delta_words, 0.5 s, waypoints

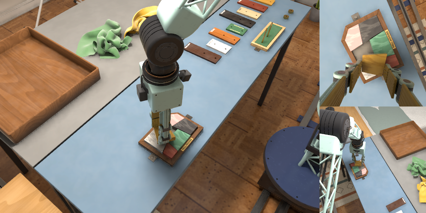R 2 718 501, 0 100 -1, 32 -1 -95, 57. Camera 799, 0 77 64, 100 0 0

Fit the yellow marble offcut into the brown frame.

R right 8 down 9 away 29 tipaway 1 ccw 29 close 2
